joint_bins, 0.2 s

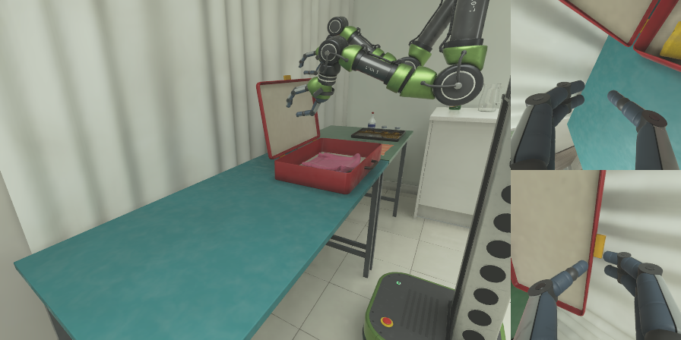R joints -8 21 110 -12 -109 -7, 699 -169 502, 89 1 -47, 45 23 86, 22, tips 0 -20 144, 12 19 146, -12 19 146. L joints 5 -8 123 14 -99 13, 539 223 358, 82 0 -58, -54 -34 -77, 33, tips 0 26 146, 12 -24 147, -12 -24 147. Torso joints 845. Base. Camera 60 1122 473, 57 -76 -33, -81 -59 -4

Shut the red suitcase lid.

126 133 122 114 124 108 53 128 125 129 128 132 129 128 132 129 128 128 128 128 128 128 67 128 128 128 128 128 128 128 128 128 128 128 128 128
